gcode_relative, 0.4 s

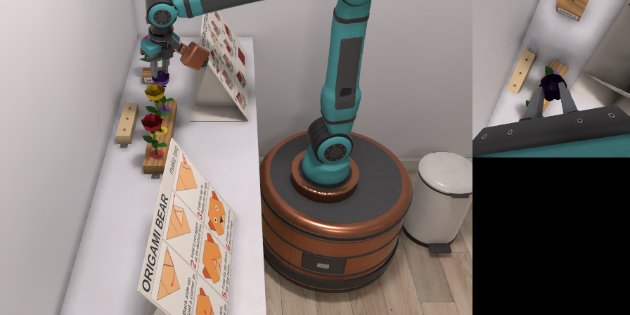R 572 -268 183, 5 -16 -99, -99 -15 -2, 29. Base. Camera 1110 989 1048, -40 -62 -67, -84 55 0

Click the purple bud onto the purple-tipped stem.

G91 G1 X-3.6 Y5.5 Z39.4 A0.2 B0.2 C6.6 S29.3
